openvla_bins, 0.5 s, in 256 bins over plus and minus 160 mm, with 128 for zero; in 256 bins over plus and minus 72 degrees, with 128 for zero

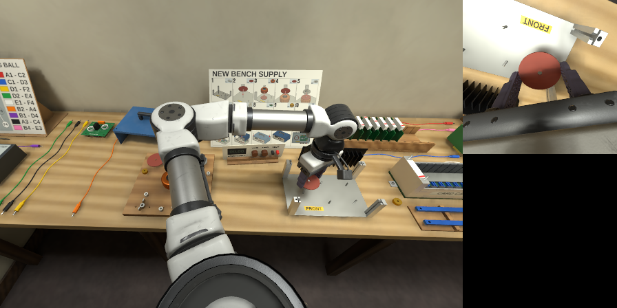R 242 77 623, 0 67 75, -87 36 -33, 63. Base. Head 0 48. Camera 611, 0 -67 -74

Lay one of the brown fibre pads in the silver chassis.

129 132 133 128 128 128 127 128 128 128 128 128
